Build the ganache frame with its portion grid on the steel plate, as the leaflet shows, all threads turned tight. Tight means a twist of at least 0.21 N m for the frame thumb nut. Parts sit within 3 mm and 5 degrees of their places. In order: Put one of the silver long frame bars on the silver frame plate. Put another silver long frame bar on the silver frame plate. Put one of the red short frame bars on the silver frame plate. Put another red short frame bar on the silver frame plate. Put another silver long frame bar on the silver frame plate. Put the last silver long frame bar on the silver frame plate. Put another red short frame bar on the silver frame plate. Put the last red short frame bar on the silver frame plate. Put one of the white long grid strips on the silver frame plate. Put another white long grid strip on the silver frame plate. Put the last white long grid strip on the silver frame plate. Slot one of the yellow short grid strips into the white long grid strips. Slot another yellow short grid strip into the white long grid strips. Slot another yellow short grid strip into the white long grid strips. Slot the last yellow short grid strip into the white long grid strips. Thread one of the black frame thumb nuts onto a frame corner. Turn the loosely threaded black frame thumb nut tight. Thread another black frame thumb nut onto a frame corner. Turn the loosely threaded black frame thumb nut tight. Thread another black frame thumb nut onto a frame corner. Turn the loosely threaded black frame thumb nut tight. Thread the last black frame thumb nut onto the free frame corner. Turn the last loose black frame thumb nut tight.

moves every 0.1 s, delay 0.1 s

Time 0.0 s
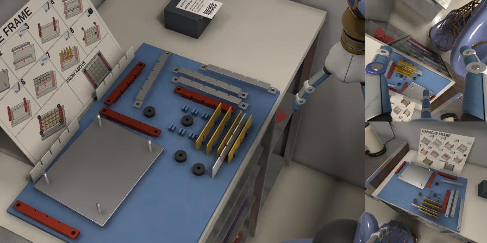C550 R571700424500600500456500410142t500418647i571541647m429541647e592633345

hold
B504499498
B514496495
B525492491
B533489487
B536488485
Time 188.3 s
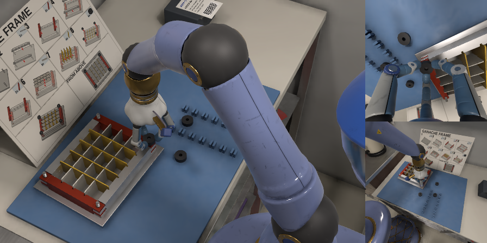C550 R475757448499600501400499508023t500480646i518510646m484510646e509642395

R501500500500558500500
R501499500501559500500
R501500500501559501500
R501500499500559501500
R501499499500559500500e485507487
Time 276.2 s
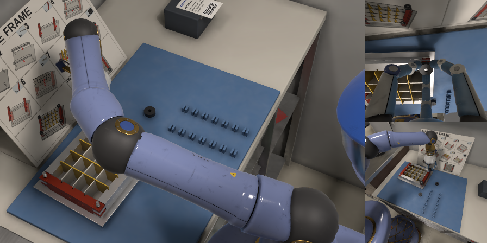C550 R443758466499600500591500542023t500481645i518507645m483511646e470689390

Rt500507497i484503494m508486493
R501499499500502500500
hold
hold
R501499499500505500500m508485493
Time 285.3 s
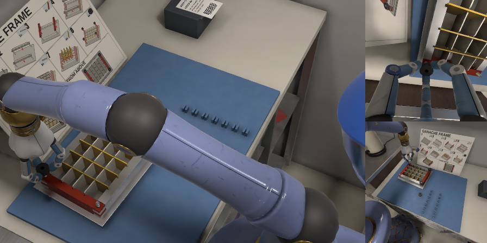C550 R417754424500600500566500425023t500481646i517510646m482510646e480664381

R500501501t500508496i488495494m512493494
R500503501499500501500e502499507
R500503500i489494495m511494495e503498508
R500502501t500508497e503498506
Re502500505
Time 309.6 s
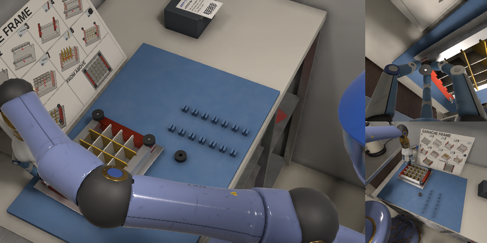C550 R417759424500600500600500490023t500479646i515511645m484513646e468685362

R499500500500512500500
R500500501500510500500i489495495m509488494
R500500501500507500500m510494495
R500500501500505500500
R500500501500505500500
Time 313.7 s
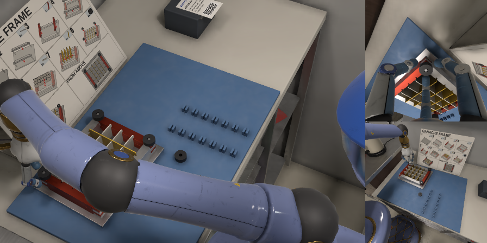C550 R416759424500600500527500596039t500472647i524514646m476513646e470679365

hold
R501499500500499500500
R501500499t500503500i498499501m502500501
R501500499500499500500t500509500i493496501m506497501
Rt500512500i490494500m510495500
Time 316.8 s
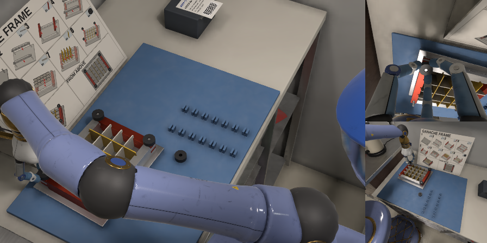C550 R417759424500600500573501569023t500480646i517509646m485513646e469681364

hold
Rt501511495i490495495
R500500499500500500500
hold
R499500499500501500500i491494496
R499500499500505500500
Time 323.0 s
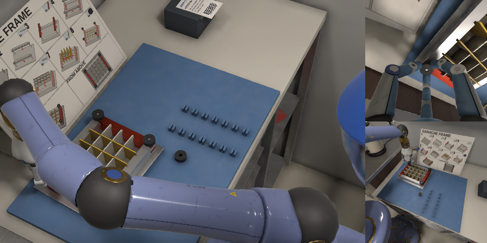C550 R416759424499600500592501462023t500482645i518509646m483511646e468685361

R501499499500509500500t501511495m513490493
Rt501511495
R500500499500503500500t501511495i481498492m513489493
Rt501511495i481499492
Rt501511495m512488493
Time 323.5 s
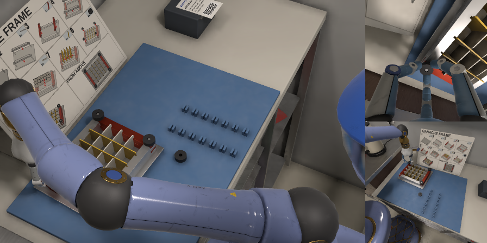C550 R416759424499600500589501454022t500482645i518508646m484512646e468685361

R501499499500501500500t501510495i481500492
R501499499500505500500t501510495i480500492
R500500499500509500500t501511495i480501492m512487493
R500499499500507500500t502511495
Rt502510496i480502492
Rt502510495m511486492
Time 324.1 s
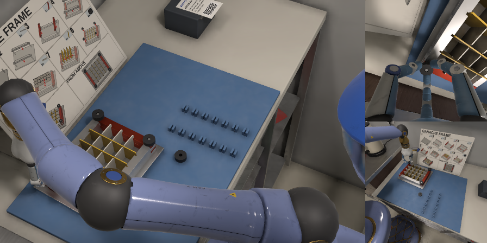C550 R416759424499600500585501447022t500482645i518507646m484512646e468685361

Rt502510495m511485492
R500500499500502500500t502510495
R500500499500506500500t502510495e499505497
R500499499500509500500t502510495m511484492
R500499499500507500500t502510496i480503492
Rt502510496m510483492
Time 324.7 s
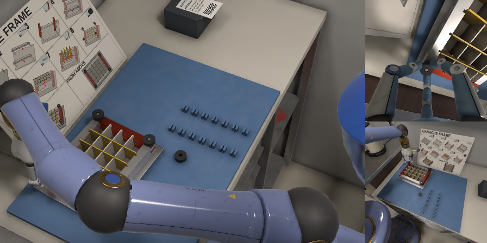C550 R416759424499600500580501440022t500482645i518507646m484513646e467686360

Rt502510496m510482492
Rt502510495
Rt501508496i486498494m510490494
Rt500503499i495501499m503495499
R500499499t500499500i500501500m499500500
Rt500499500i500502500m498500500
R500499499t500498500i501502500m498500500
Rt500498500i501502500m497501500
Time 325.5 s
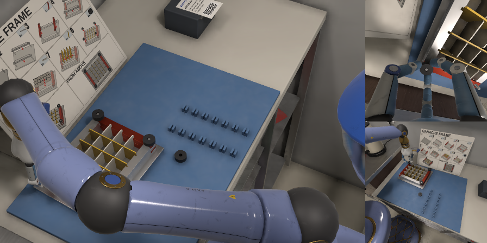C550 R416758424499600500579501439026t500480646i520506646m483514646e467686360

R500497500t500495500i502504500m496502500
R500490500t500495500i502506500m496500500
R503481501500501500500t500497500i501505500
R516478504500504500500t500497500i502503500m497499500
R531479508500509499500
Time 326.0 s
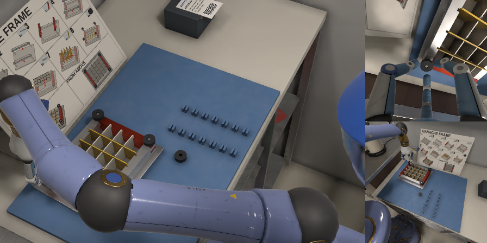C550 R417753424499600500578501438035t500475646i523513646m478514646e469682359

R544486511499515499500i501501500
R554493514499521499500e507487490
R558498516500525499500e505491491
R560499516500528499500m499500500e504493494
R560500516500530499500
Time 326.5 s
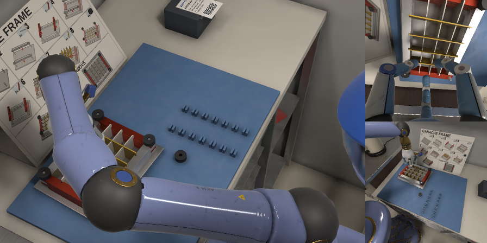C550 R443748430499600500553501415039t500473646i524514646m477514646e472675355

R559500515500531499500
R559500516500531498500
R559500516500530498500e496505511
R559501516500527499500e493511514
R558503515500524499500e492514519
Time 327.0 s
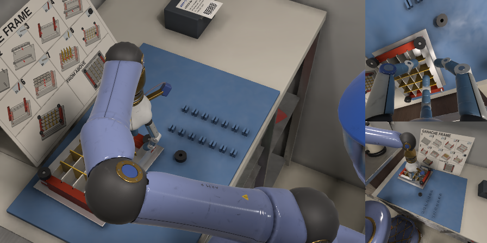C550 R471748438499600500506500400039t500473646i524514646m476514646e473673358

R550512513500518499500e493513521
R538521510500512498500
R522523506500506498500
R509520502
R502512500
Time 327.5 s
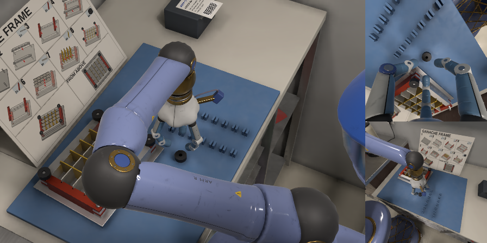C550 R494757444500600500477500403039t500473646i524514646m476514646e469680368

R500504500
hold
hold
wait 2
R499500500
R499501500
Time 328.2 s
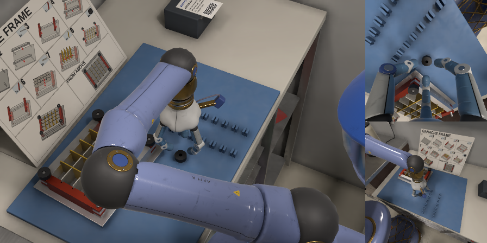C550 R494759444500600500477500403039t500473646i524514646m476514646e469680368

hold
hold
hold
R499506499500500501500
R498513498
R499518498
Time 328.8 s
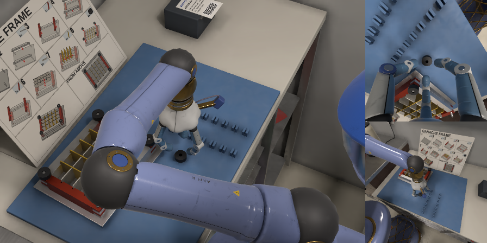C550 R493761443499600500477500403039t500473646i524514646m476514646e469681368

R500520499
R501517500e496511503
R501513500
R500507500
R500503500t500501500i498499500m502499500
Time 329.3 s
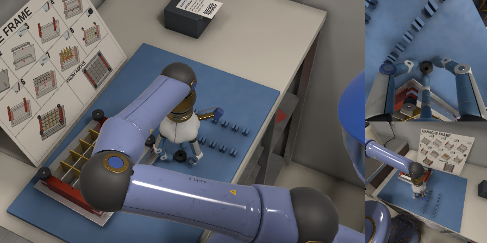C550 R493770443499600500477500403039t500473646i524514646m476514646e467686369

Rt500507500i493496500m507496500
Rt500501500i499499500m501499500
Rt500504499i494497498m506497498
R500500500t500502500i497498500m503499500
Rt500503501m503498501
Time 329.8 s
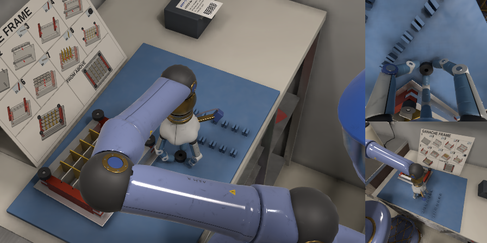C550 R493770443499600500477500403029t500477646i519511646m480511646e467686369

Rt500503501i500500501m502499501
Rt500500499i498499499m501499499
Rt500504498i493496497m507496497
Rt500508496i488493494m511494494
R500498500t500510496i487493493m513493493
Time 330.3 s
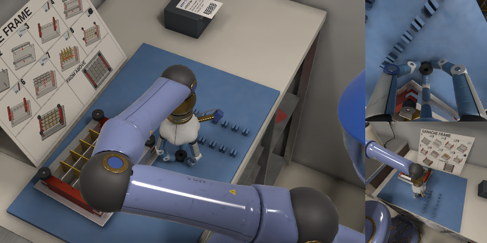C550 R493770443499600500477500403026t500478646i518510646m482510646e467686369

R500489500m512494494
R499478499
R493466494e505486486
R485460487500499500500i488493494e503493474
R471467475500493500500e502502463
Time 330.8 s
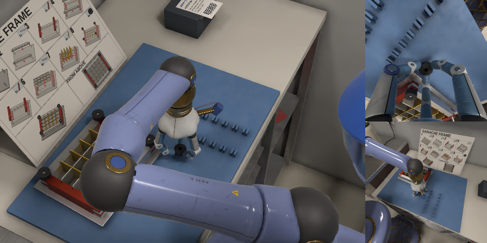C550 R492761442499600500477500403023t500480646i517509646m483509645e469681366

R459479465499485500500e502508454
R453491460499473500500e506506453
R453497459499463500500e510501456
R453500459499458500500
R453500459500458500500
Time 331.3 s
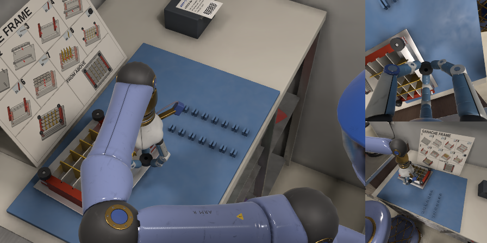C550 R469751422500600500521500402023t500480646i517509646m483509645e472683340

R456501462500463500500
R461502466499470500500e510499479
R471506475499480500500e505504486
R483509485499490501500e502505492
R492506493499496501500
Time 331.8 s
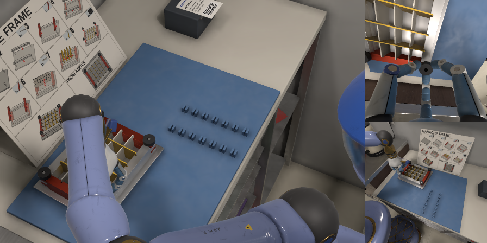C550 R449753405501600500569500427023t500480646i517509646m483509645e477683329

hold
R500500500500500501500
hold
hold
hold
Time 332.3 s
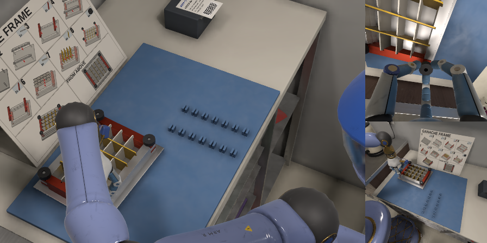C550 R448754404500600500570500429023t500480646i517509646m483509645e477683329

R501501500t500508497i489494495m510496496
R501503499i490494495
R500503499t500507497
R500503499m509496496
R500502500i490495496
Rt500504499i494497498m506498498
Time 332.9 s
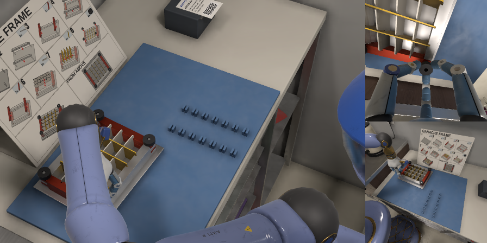C550 R448756404500600500570500429024t500480646i517509646m483510646e477684329

R500500500
R500500499t500504498i493496497m505498498
R501501499
R502501500
R501500501
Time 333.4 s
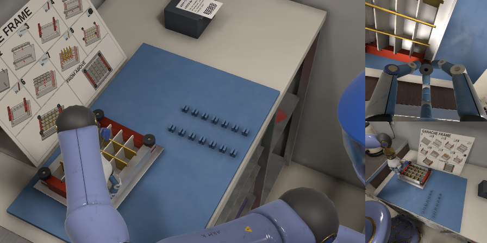C550 R448756404500600500570500429024t500479646i518510646m483510646e477684328

R500500502
R500502501
R500504500m507496497
R500505500t500505498i492494496m509496496
R500505500500502500500
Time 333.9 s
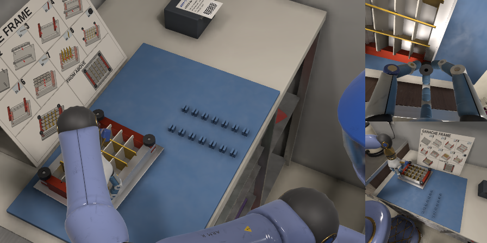C550 R448757404500600500570500429024t500480645i517510646m482510646e477684329

R501503501500513500500
R501500501500524500500t500506498i491495496e498508498
R501499501500530500500m509495496
R501499503500530500500e490546495
R501498504500520501500e483595501
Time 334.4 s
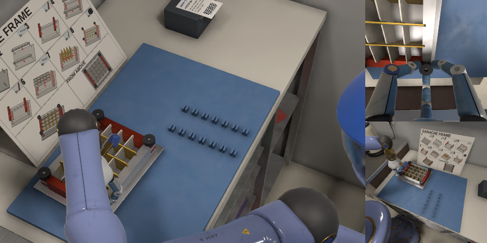C550 R448758404500600499542499409024t500480646i517510646m482510646e474693327

R499499501e489589505
R499500500500501500500i491494495m511492495e496546508
R500499500m510492495
hold
hold
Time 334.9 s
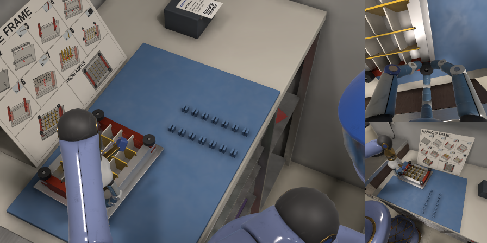C550 R448758404500600500531500405024t500480645i517510646m483512646e472717329

Ri490495495
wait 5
Rt500503499i494497498m505495498
Rt500501500i499500500m501500500
Rt500499500i501500500m499500500
Rt500498500i501501500m499501500
R500500500t500498499i502501499m498501499
Rt500497500m498501500
Rt500497500i503502500m497501500
Rt500497500i504502500m497501500
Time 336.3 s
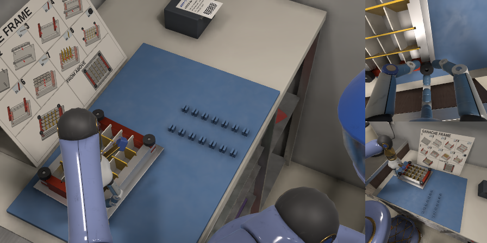C550 R448758404500600500531500405031t500476646i520512646m479514646e472717329

Rt500497501
Ri502501500m498500500
R500500500500489500500t500498501e501485496
R500500500500467500500
R500499499500450500500e503469495
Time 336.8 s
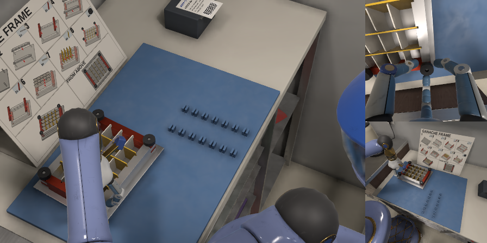C550 R448758404500600499542500409037t500473646i523513646m477514646e472714329

R499499500500443499500e503476495
R500500499500443499500e502488497
R500500500500443500500e501497498
R500499500500443500500
R500499500500443500500e501494499
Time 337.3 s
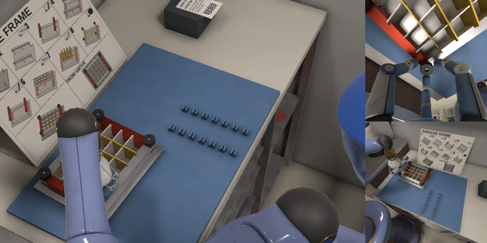C550 R448758404500600499600500500038t500473647i523513646m477514646e473704327

R500500500500442500500e501495499
R500500500500443500500e501496499
R501500500500443500500
R501499500500443499500e501495499
R501499500500443499500
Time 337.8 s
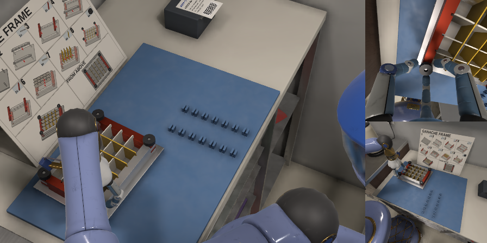C550 R448758404500600500549500587038t500473647i523513646m477514646e473701327

R500500501500443500500e501493500
R500500501500443500500
R500499500500443500500e501492501
R501499500500443499500
R501499501500443499500e501492501
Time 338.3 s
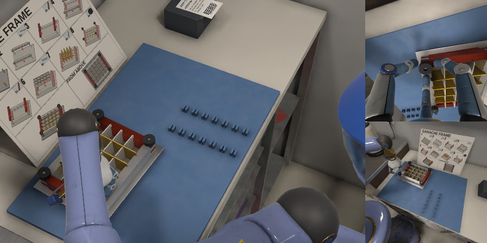C550 R448758404500600500458500591038t500473647i523513646m477514646e474698327

R500499501500443500500
R500500500500442500500e502491501
R501500500500443499500
R500499501500443499500e501492502
R500499500500443499500
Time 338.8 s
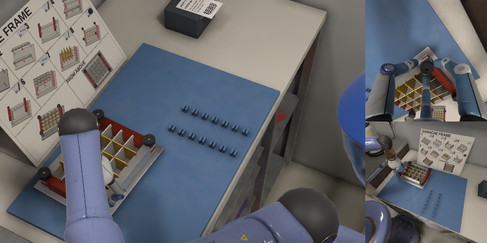C550 R448758404500600500400500498038t500473647i523513646m477514646e475691328

R500500500500442499500e502489502
R500500500500443500500e503488502
R500500500500443500500e503488502
R501500499500442499500
R500500499500443499500e503487503
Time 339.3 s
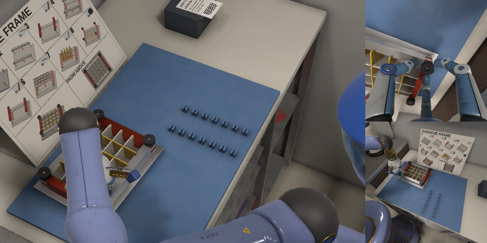C550 R449758404500600500453500412038t500473647i523513646m477514646e477684329

R500500500500449500500
R500500500500463500500e502493502
R501500500500474500500e505484506
R501501500500479499500e516450523
R501501500500479499500e526428541
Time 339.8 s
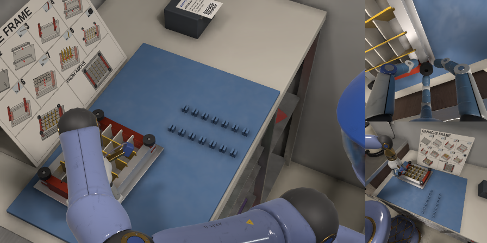C550 R449758404500600499517499401038t500473647i523513646m477514646e480672334

R500500499500477500500e531431553
R500500498499470500500e535440565
R499499498499464500500e536452573
R497497499500465501500
R497496499501479501500
